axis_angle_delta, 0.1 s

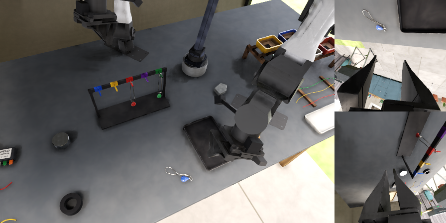R 245 -202 204, 33 5 -94, 22 97 13, 14. L 361 244 119, 51 1 -86, -50 81 -29, 56. Camera 654 229 658, -51 -26 -82, -52 85 5

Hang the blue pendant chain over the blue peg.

right position: 0.5 -4.4 0.2; rotation: -0.23 -0.07 0.97 5.1
left position: 2.3 -4.0 -0.8; rotation: 0.58 0.43 -0.69 5.5; gripper: 2.0
